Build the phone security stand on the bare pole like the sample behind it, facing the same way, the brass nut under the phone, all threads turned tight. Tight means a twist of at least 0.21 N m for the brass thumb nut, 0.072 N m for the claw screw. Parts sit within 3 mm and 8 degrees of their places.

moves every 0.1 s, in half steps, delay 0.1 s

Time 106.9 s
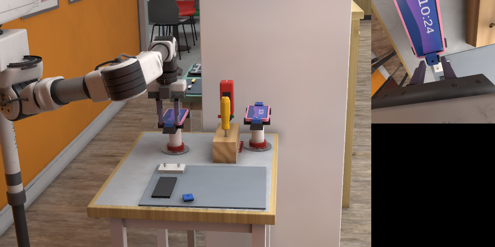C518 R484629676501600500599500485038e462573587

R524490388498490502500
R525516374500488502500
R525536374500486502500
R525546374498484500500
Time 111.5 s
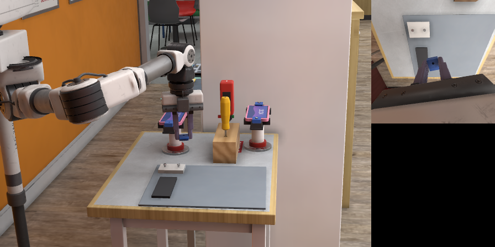C518 R495629642500600499600500508025e449578569

R491482629502510500500
R489482630500510498500
R491482631500510498500
R491482631502510498500
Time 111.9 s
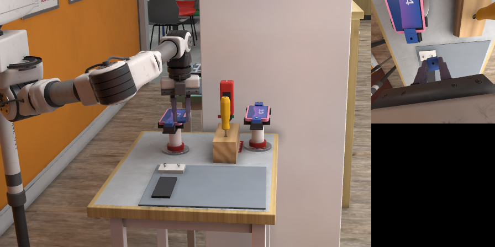C518 R493625665500600499600500501025e459574583

R491484631502510500500
R489484630502510500500
R489488630502510500500
R491494631502510498500
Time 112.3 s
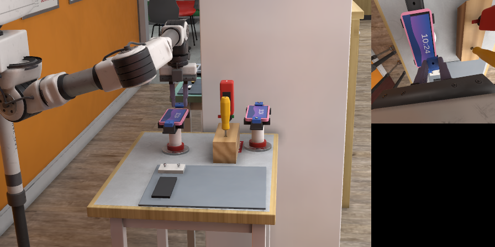C518 R492622696500600500600500493025e471570612

R491508619500510498500
R493528601500508498500
R496542569500506500500
R499544533502504500500
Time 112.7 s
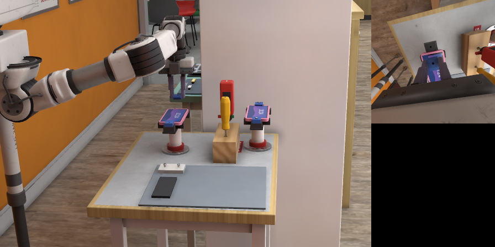C518 R490625719500600499599500486025e474571632

R501532506
R500518498
R500504498
hold
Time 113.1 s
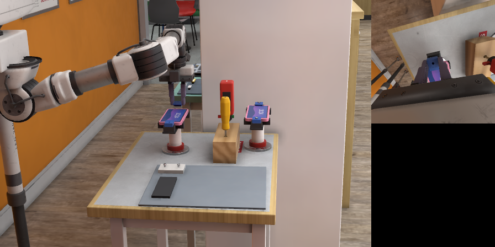C518 R490630721500600500599500485025e475573632

hold
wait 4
R502502500
R504504501498502500500
R504506501
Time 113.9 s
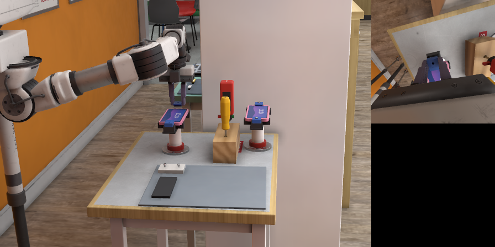C518 R491631721500600500599500485025e475573632

R502506500
R502506500
R500506500
R500508500
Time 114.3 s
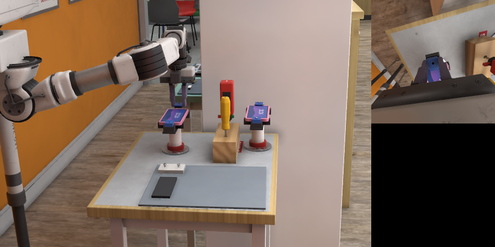C518 R491632721500600499599500484025e475574633

R500508498
R500508498
R500508498
hold
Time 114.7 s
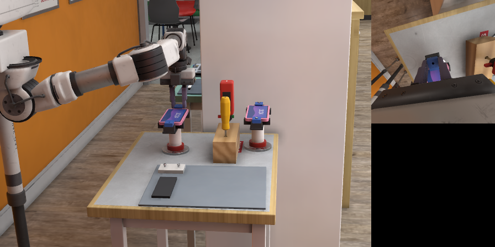C518 R491633721500600500599500484025e475574633

R500506500500500500500
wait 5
R500500500
R500496500
hold
